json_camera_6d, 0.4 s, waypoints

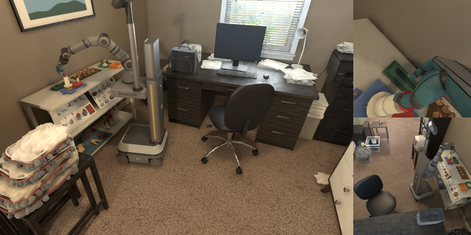R -960 -363 1778, 1 83 56, -92 -22 33, 25, tips 20 13 104, 12 66 105, 6 37 62. Base. Camera 1644, 0 -83 -56
{"arm": {"position": [-0.960, -0.363, 1.778], "rotation": [-0.395, 0.516, -0.760, -0.919, -0.216, 0.330], "gripper": 0.025, "thumb": [0.020, 0.013, 0.104], "index": [0.012, 0.066, 0.105], "middle": [0.006, 0.037, 0.062]}, "base": [0.000, 0.000, 0.000]}

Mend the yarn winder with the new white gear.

{"arm": {"position": [-0.939, -0.366, 1.780], "rotation": [-0.396, 0.517, -0.759, -0.918, -0.217, 0.332], "gripper": 0.029, "thumb": [0.012, 0.010, 0.105], "index": [0.012, 0.065, 0.105], "middle": [0.006, 0.037, 0.062]}, "base": [0.000, 0.000, 0.000]}
